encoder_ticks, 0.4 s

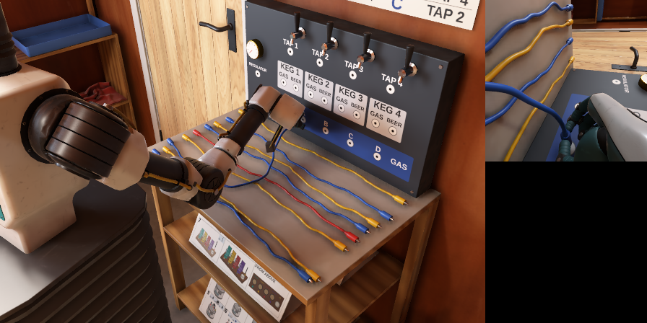R joints 43 -2 71 28 -57 -96, 731 -155 60, 74 -20 -64, 25 97 0, 3, tips 16 33 107, 18 57 109, 6 45 62, -10 43 56, -22 42 51. Torso joints 287. Base. Camera -286 -721 754, 65 49 -58, 58 -81 -4
2540,2025,2856,2364,1394,953,3,16,33,107,18,57,109,6,45,62,-10,43,56,-22,42,51,287,0,0,2048

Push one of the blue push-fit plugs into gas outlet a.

2538,2026,2860,2364,1391,955,0,16,38,102,20,46,103,6,45,62,-11,42,56,-22,42,51,287,0,0,2048
